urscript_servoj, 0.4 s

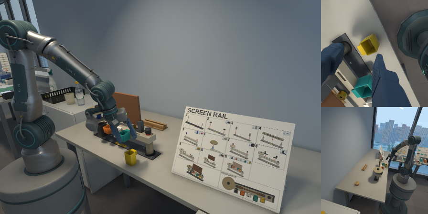R joints 43 1 133 16 40 -114, 336 -222 140, 21 6 -98, -84 52 -15, 55. Torso joints 63. Base. Camera 5 -1028 588, 54 77 -34, 80 -59 -7
servoj([0.7465, 0.0206, 2.3162, 0.2837, 0.7063, -1.9852])
rq_move(99)
set_torso([0.063])
set_base([0.000, 0.000, 0.0000])

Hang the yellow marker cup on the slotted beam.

servoj([0.8594, -0.0013, 2.4448, 0.6429, 0.6149, -1.6969])
